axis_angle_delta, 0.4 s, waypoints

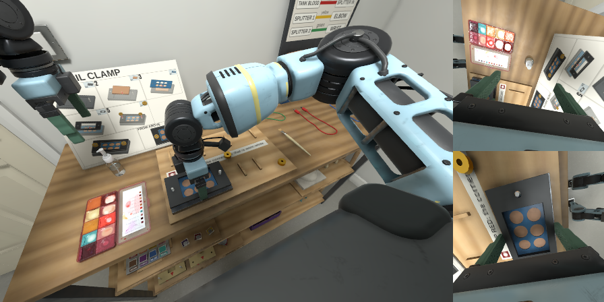R 457 -56 49, 1 0 -100, -100 -1 -1, 99. L 628 174 208, -1 1 -100, 100 4 -1, 110. Base. Head -24 46. Camera 193 -33 434, 63 -28 -72, -41 -91 0

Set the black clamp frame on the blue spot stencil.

right position: -0.1 -0.2 -0.2; rotation: -1.00 0.01 -0.01 0.8; gripper: 8.7
left position: 0.0 0.0 0.0; rotation: -0.94 0.00 -0.35 0.2
base: 0.0 0.0 0.0
head: 0.1 0.0
